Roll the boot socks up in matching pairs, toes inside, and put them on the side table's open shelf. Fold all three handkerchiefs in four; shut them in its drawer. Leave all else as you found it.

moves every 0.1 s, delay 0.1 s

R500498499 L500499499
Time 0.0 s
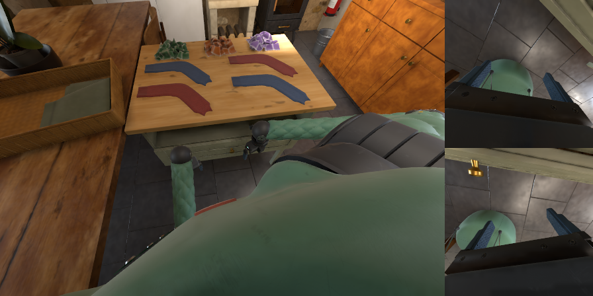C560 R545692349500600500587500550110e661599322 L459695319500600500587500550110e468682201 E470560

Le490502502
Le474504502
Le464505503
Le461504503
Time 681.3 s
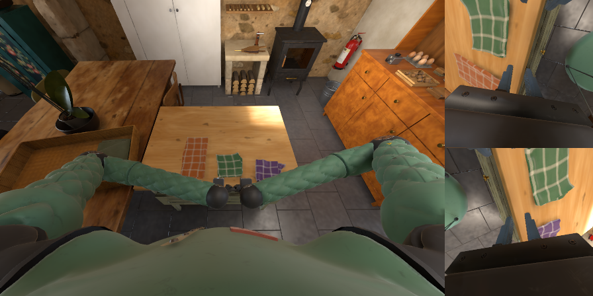C556 R526691318497587548501452588025e646611317 L498690318504588548499548412026e374632317 E500555

B434500500
B431500500
B433501499
B438501499
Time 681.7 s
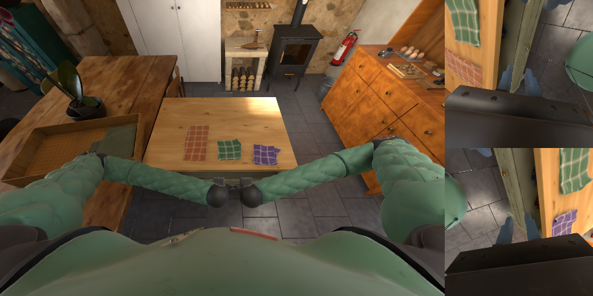C555 R526691319497587549501451587025e646611318 L498690319504587548499548413026e374632318 E500555

B442500500
B449500500
B456500500
B466500500
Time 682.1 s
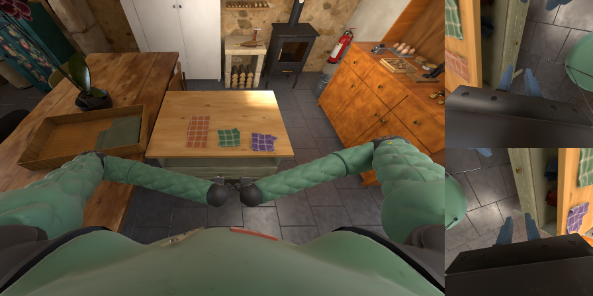C555 R527692320497587548501452587025e646611322 L498691320504587548499548412026e374632322 E500555

B478500500
B489500500
hold
hold
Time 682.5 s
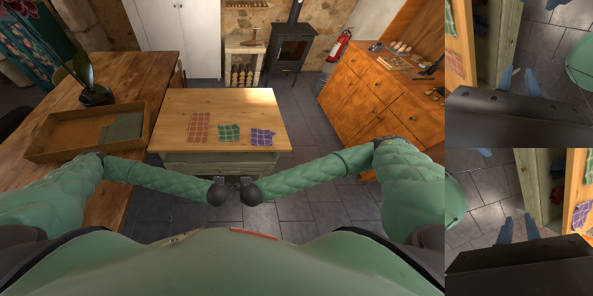C555 R526692321497587549501451587025e646611320 L498691321504587548499548413026e374632320 E500555

hold
hold
hold
R500501498 L499501498
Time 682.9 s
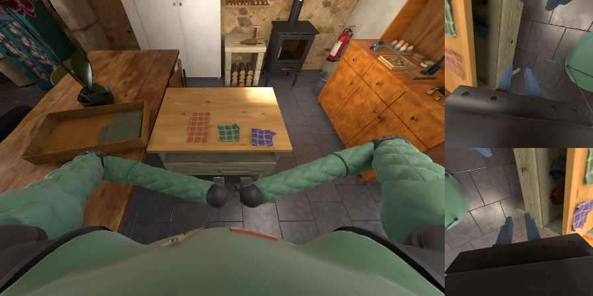C556 R526692319497587548501452588025e646611318 L498690318504588548499548412026e374632318 E500555

R499507500e500506501 L499507500e499506501
R499515501e500514502 L499515501e499515502
R499521500e500520501 L500521500e500521501
R500526500e500522499 L500526500e500522499
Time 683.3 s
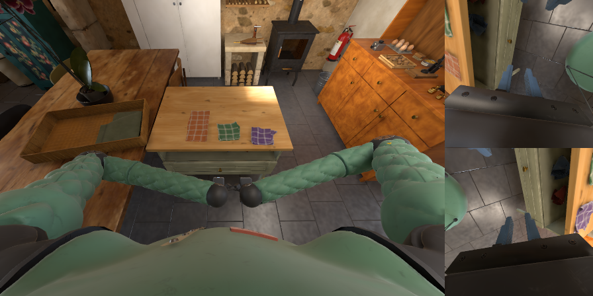C555 R526692320497588548501452588025e646611318 L498691319504588548499548412026e374632318 E500555

R500523499e500520500 L500523499e499520500
R499521498e500520501 L499521498e499520500
R499518498e500519501 L499518499e499519501
R500519499e500519501 L499519499e499519501
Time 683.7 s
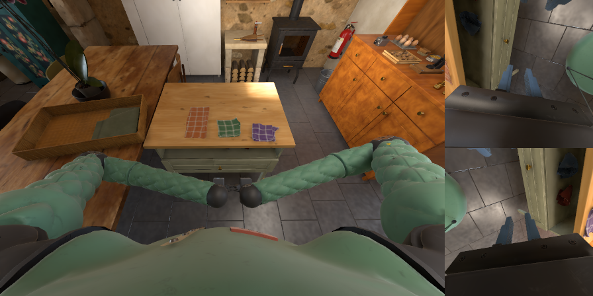C555 R526693319497587548501452587025e646612318 L498692319504588548499548412026e374633317 E500555

R500520499e500520501 L500520499e500520501
R499519499e500519501 L500519500e500519501
R499519499e500519501 L500519500e500519501
R499518499e500518501 L499518499e499518501
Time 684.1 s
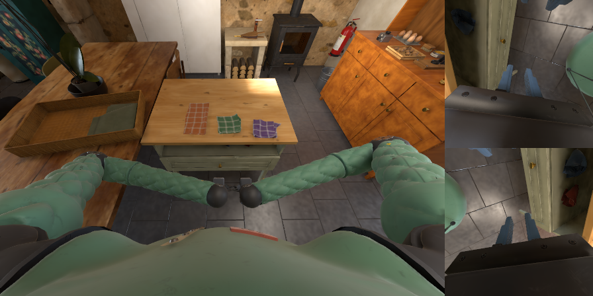C555 R526693319497587548501452588025e646610318 L498692319504588548499548412026e374631318 E500555

R500515499e501517502 L499515498e499517502
R500508499e501512502 L500508499e500513503
hold
hold
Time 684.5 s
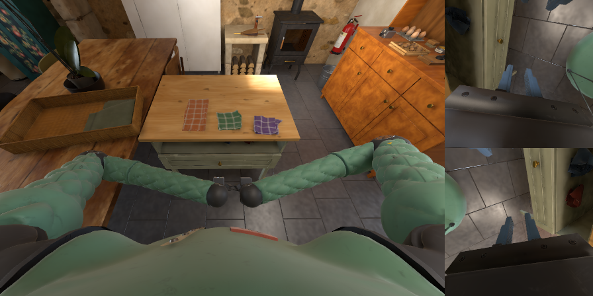C556 R526691319497587548501452588025e646610318 L498690319504587548499548412026e374631318 E500555

hold
hold
L499500499
R499500501500501500500
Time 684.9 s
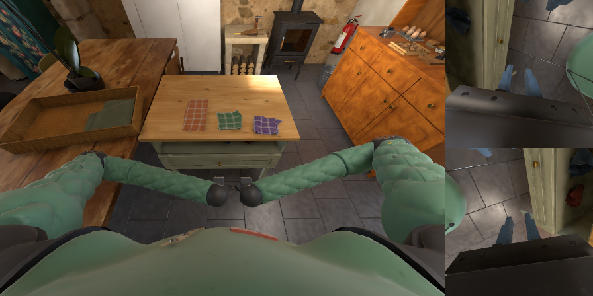C555 R527692319497587548501452588025e646611318 L498690319504588548499548412026e374632318 E500555

R499501503500502501500 L498499500
R498504506501504503504 L497498500
R497507510501507505500 L496497501
R495511514501510507507 L495497501
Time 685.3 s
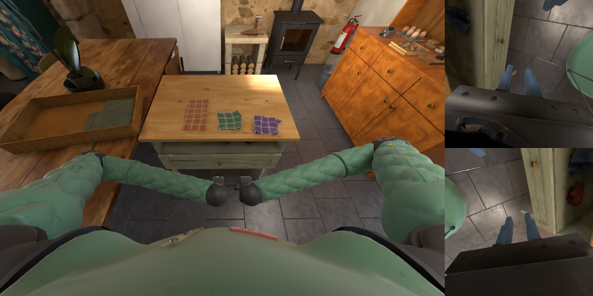C555 R526694322496587549508451587029e646612317 L497690320504588548499548412026e373631318 E500555

R495513517502512508500 L494496502
R494514519502514509504 L494496502
R494515519502514510500e499510494 L494496502
R495515520502513510503 L494496503
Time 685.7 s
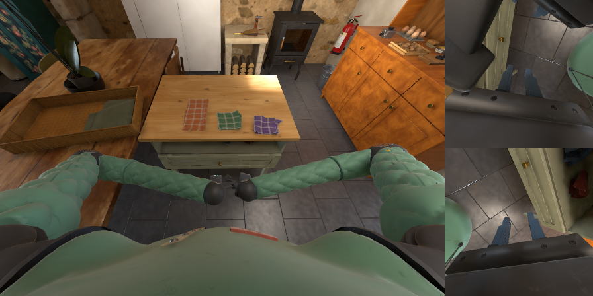C555 R524699330496586552529452583036e646617314 L495689321504588548499548412026e371630318 E500555

R495515520502514510500 L493496503
R494515520502514510503 L493496503
R494514520502514510500 L493495502
R493514520502514509503 L494495502
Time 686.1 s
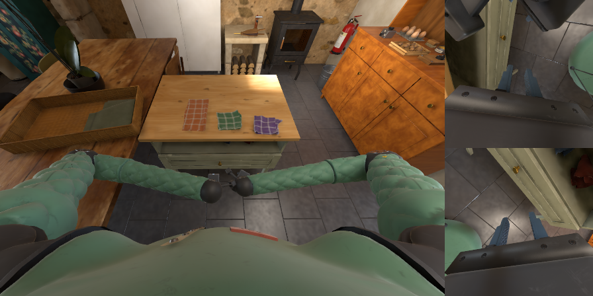C555 R522706339494583555552455573042e645622310 L492688322504588548499548412026e368628317 E500555

R491515519502513509500e489515497 L493496503
R489516518502513510503e487516497 L492496503
R487516518502514510500e485519496 L492495502
R486517517502514509500e482521495 L492495502
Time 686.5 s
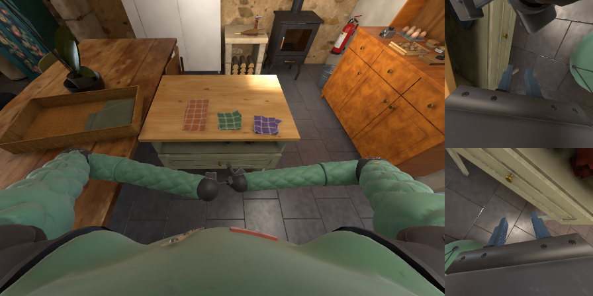C555 R518714347494581558572463559048e641629308 L489686324504588548499548412026e365625316 E500555

R485517517502514509500e481521495 L492495503
R484517517502514510504e480521495 L491495503
R484518517502514510500 L491495502
R484518517502514510500 L492494502
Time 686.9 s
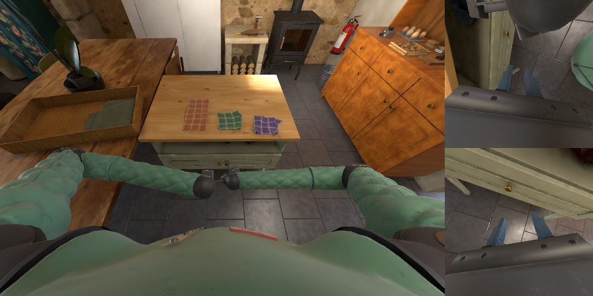C555 R512722355496579561587473541052e633638305 L486684325504588548499548412026e361622316 E500555

R485517517502513509500 L492494503
R485517517502513509504 L492495503
R485517517503514509500e476519495 L492495503
R485518517502514509503e475518496 L492495502
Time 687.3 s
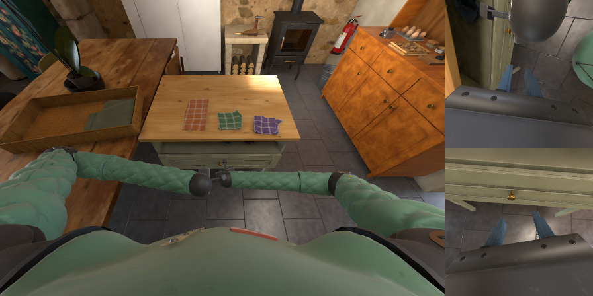C555 R505730363498577564596485521056e624648302 L482682327504588548499548412026e357619314 E500555

R486518519502512509500e474517496 L491495502
R488521519502510508500e475515496 L491494502
R491522521502509506500e476512499 L492494503
R494522521501507505500e477510502 L492494503
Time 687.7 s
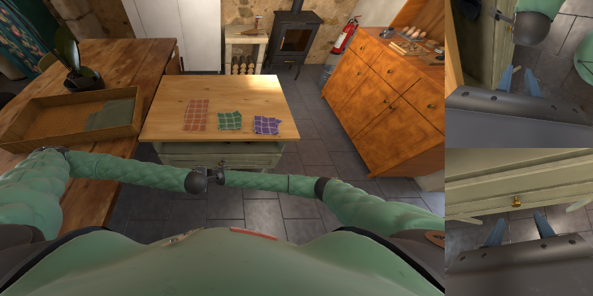C555 R499739372500575567600496503059e614655300 L478680328504587548499548412026e353616313 E500555

R497522520 L492494502
R499519517 L494495501
R500513512 L496497501
R501506507 L498498501
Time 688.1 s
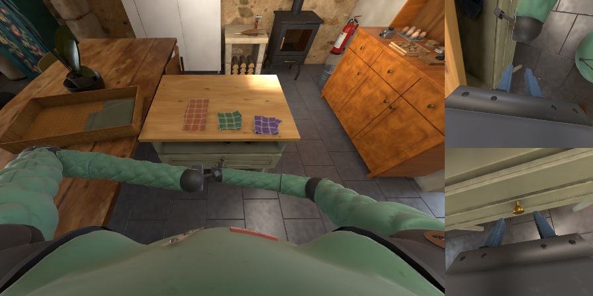C555 R498749381501574567600500499059e605658301 L475679329504588548499548412026e350613311 E500555

R501501502 L500498500
hold
hold
hold
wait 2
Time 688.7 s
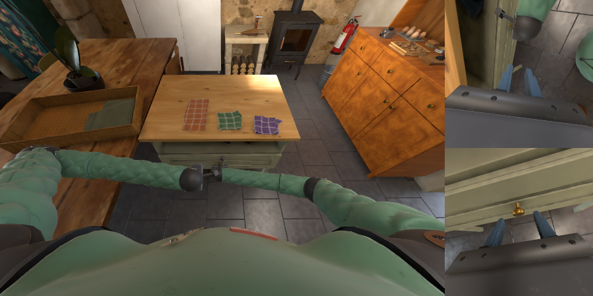C555 R498750381501574567600500499059e605658301 L475678329504588548499548412026e349612311 E500555

L502499499
hold
R501499499
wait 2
R501498500
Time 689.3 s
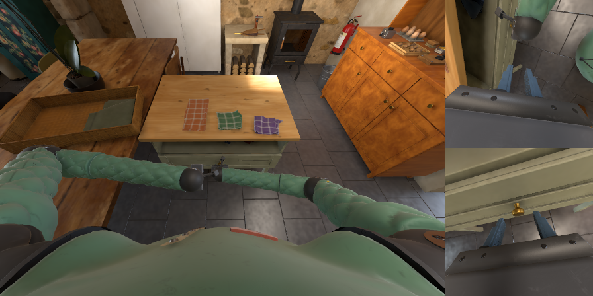C555 R498750381501574567600500499059e605658301 L475679329504588548499548412026e350613311 E500555

R501499500
R501500501500500500497
R500501502
R500502503
R500503503
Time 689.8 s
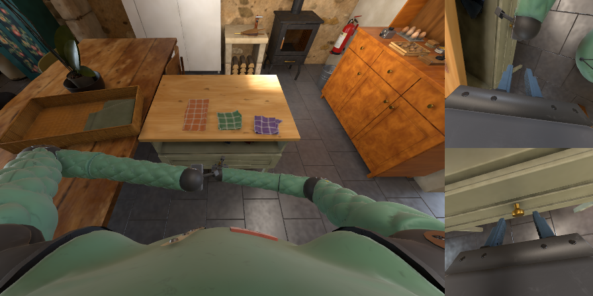C555 R498751382501574567600500499056e604658301 L475679329504588548499548412026e350613311 E500555

R500503503
R500502503
R500502503500500501495
R500503504
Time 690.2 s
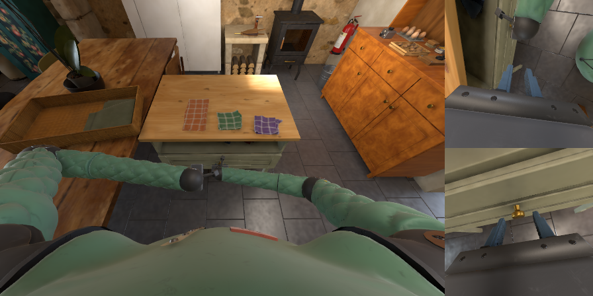C555 R498753384501574567600500499056e603659301 L475679329504588548499548412026e350613311 E500555

R500503503e493499505
R500503503501500500496
R501503504
R501503503
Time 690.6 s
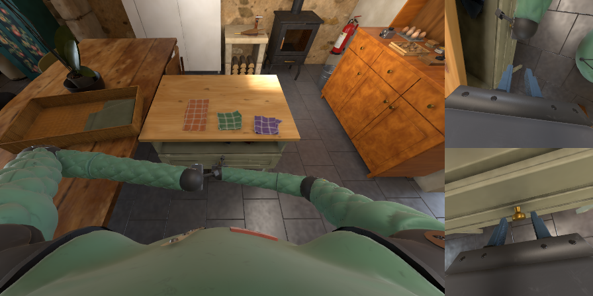C555 R498755386501574567600500499049e601659302 L475679329504588548499548412026e350613311 E500555

R500502503
R500503503
R500503503500501500497
R500501503
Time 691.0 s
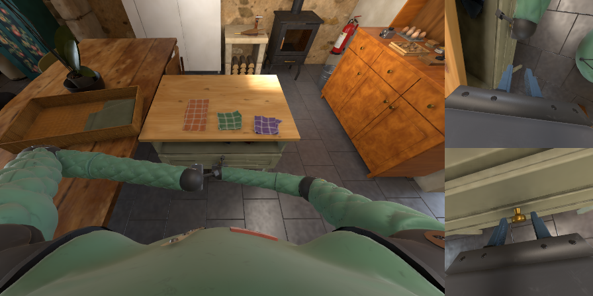C555 R498757387501574567600500498046e600659302 L475679329504588548499548412026e350613311 E500555

R500500501
hold
hold
hold
R501499500500500500488
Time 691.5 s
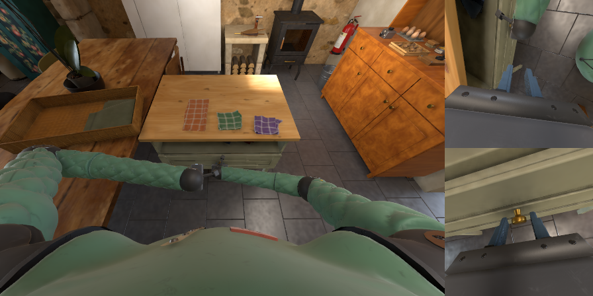C555 R498757388501574567600500498046e599659302 L475679329504588548499548412026e350613311 E500555

hold
R500498500
hold
R500498499500500500466
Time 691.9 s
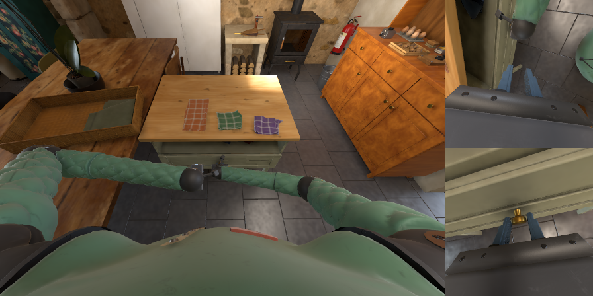C555 R498757388501574567600500498034e599659302 L475679329504588548499548412026e350613311 E500555

hold
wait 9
R500499498
R500499495
R500499492
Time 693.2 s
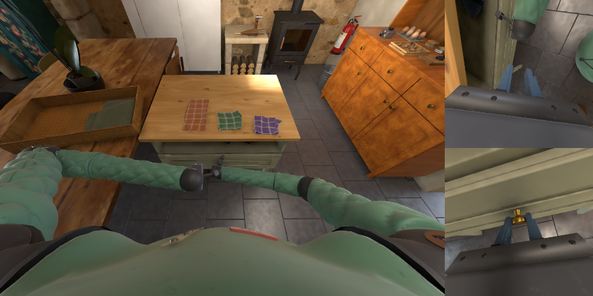C556 R498757388501574567600500498029e599660302 L475679329504588548499548412026e350613311 E500555

R500499490
R500499488
R500499487
R500499487
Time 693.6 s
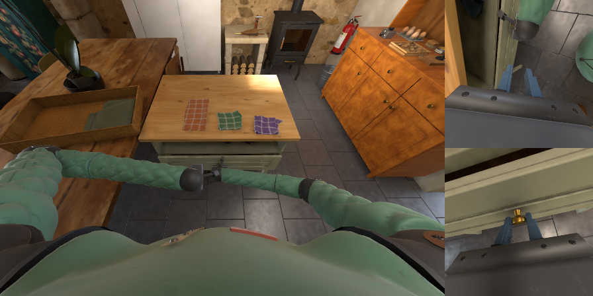C556 R498757384502574567600500498029e600660300 L475679329504588548499548412026e350613311 E500555

R500499488
R500499487
R500499487
R500499489
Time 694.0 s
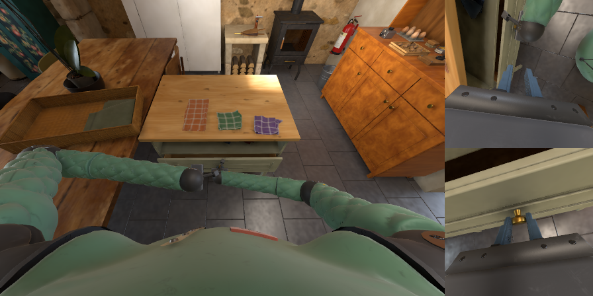C556 R498757379502574567600500498029e602662297 L475679329504588548499548412026e350613311 E500555

R500499492
R500499494
R500499496 L501499499
R500499497
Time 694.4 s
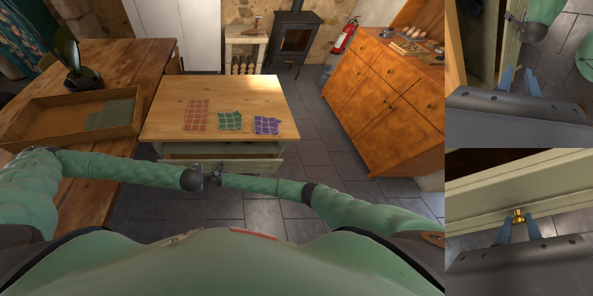C555 R498757377502574567600500498029e602662296 L475679329504588548499548412026e350613311 E500555

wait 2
R500499497
R500499494
R500499489
R500499483
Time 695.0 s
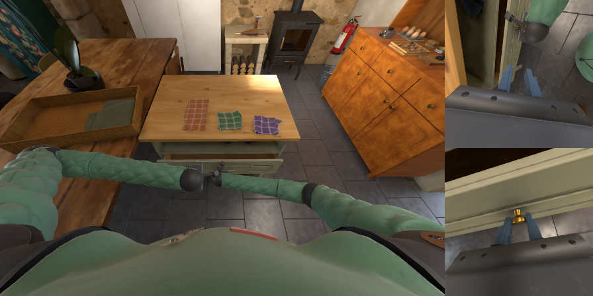C556 R498757375502574567600500498029e603662295 L475679329504588548499548412026e350613311 E500555

R500499477
R500499473
R500499472
R500499472
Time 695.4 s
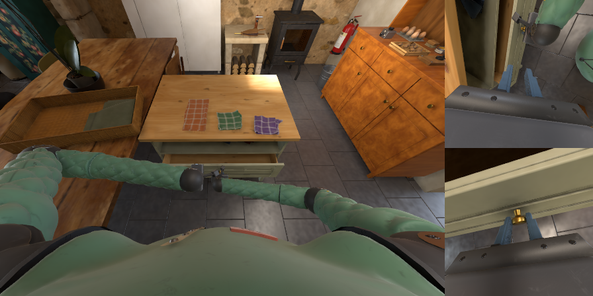C556 R498757366502574567600500498029e605664289 L475679329504588548499548412026e350613311 E500555

R500499471
R500499471
R500499471
R500499472
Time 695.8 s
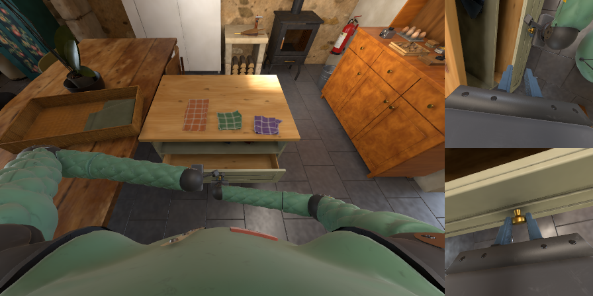C555 R498757354502574567600500498029e608667283 L475679329504588548499548412026e350613311 E500555

R500499471
R499499471
R499499471
R499498471
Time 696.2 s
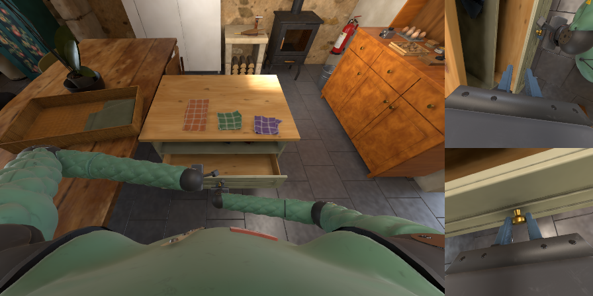C555 R498757344502574567600500498029e609668278 L475679329504588548499548412026e350613311 E500555

R499498471
R499498472
R499498472
R499498471
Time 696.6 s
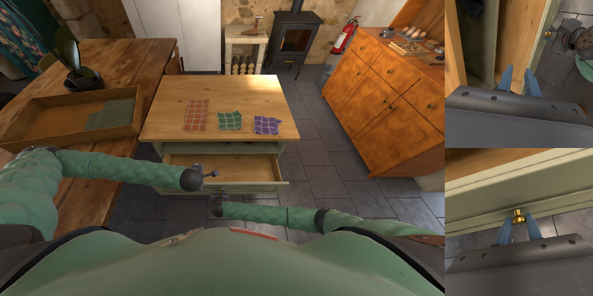C555 R498757333502574567600500498029e611670271 L475679330504588548499548412026e350613311 E500555

R499498472
R499498476
R499498481
R499498487
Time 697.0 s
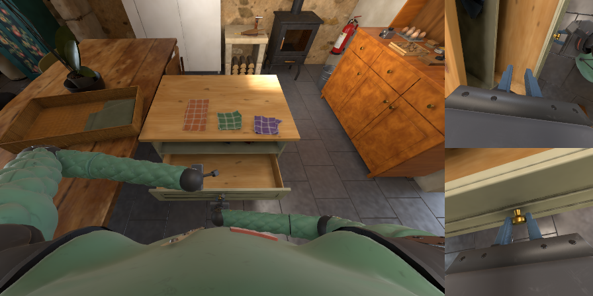C555 R498757323502574567600500498029e612671264 L475679330504588548499548412026e350613312 E500555

R499498492
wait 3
R499498498
R499498496
R499498495
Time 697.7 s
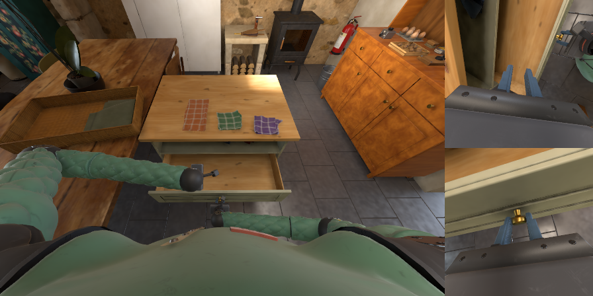C555 R498757321502574567600500498029e613672262 L475679330504588548499548412026e350613312 E500555

R499498493
R499498492
R499498492
R499498492
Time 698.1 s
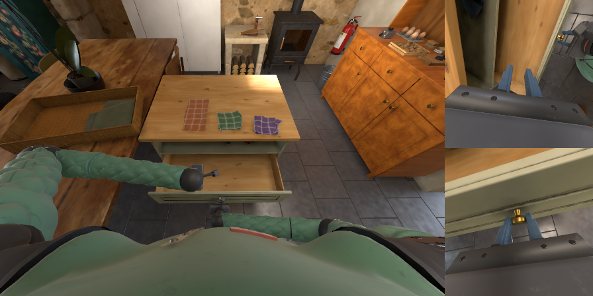C555 R498757319502574567600500498029e613672261 L475679330504588548499548412026e350613312 E500555

R499498492e501499502
R499498491
R499498492
R499498492
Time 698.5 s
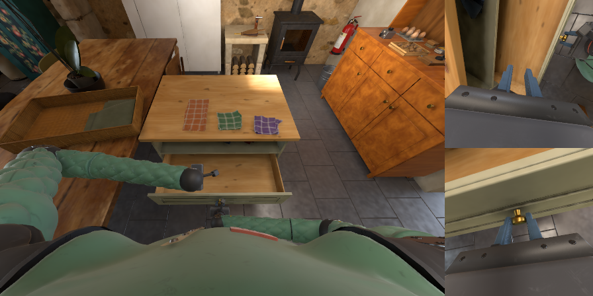C555 R498757316502574567600499498029e613672260 L475679330504588548499548412026e350613312 E500555

R499498492
R499498491
R499498492
R499498492
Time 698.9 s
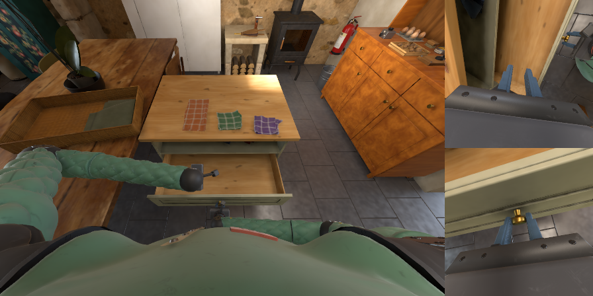C555 R498757314502574567600499498029e613672259 L475679330504588548499548412026e350613312 E500555

R499498492
R499498491
R499498492
R499498492
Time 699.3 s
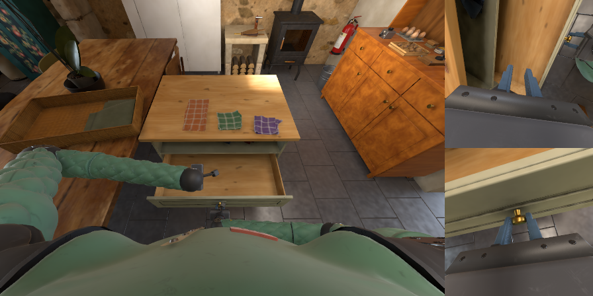C555 R498757311502574567600499498029e614673257 L475679330504588548499548412026e350613312 E500555

R499498492
R499498492
R499498492
R499498492
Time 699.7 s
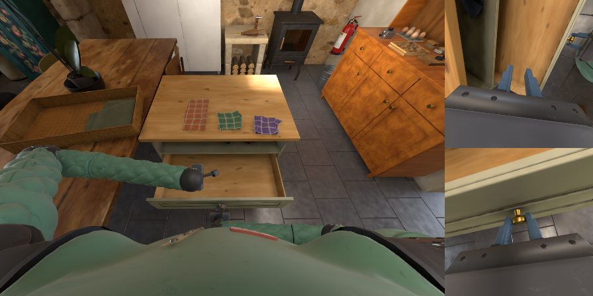C555 R498757309502574567600500498029e614673256 L475679330504588548499548412026e350613312 E500555

R498498492e501500502
R498498491
R498498492
R498498492
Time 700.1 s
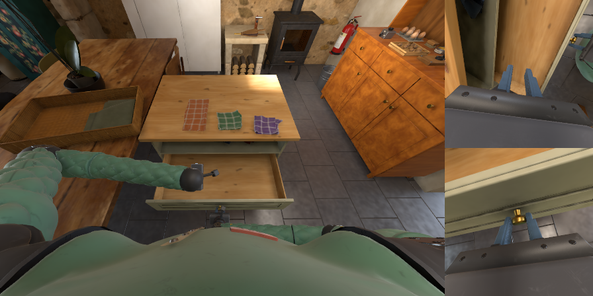C555 R498757307502574567600499498029e614673256 L475679330504588548499548412026e349613312 E500555

R498498491
R498498491
R498498491
R498498492
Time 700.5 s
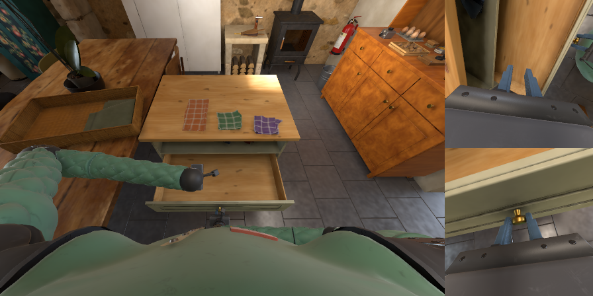C555 R498757304502574567600499498029e614673254 L475679330504588548499548412026e349613312 E500555

R498498492
R498498492
R498498492
R498498491
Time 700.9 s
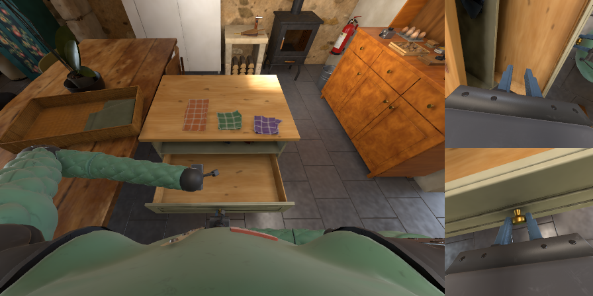C555 R498757302502574567600499498029e614673253 L475679330504588548499548412026e349613312 E500555

R498498491
R498498491
R498498491e501499502
R498498491
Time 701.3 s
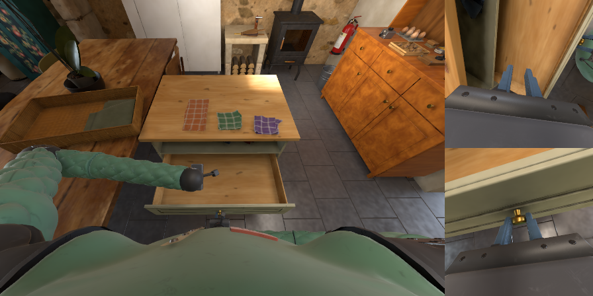C555 R498757300502574567600499498029e614673251 L475679330504588548499548412026e349613312 E500555

R498498492
R498498492
R498498492
R498498492
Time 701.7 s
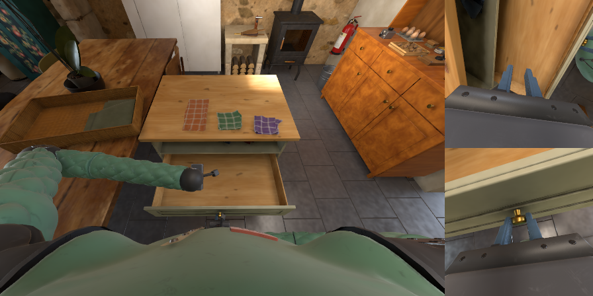C555 R498757297502574567600499498029e614673250 L475679330504588548499548412026e349613312 E500555

R498498492
R498498492
R498498492
R498498492
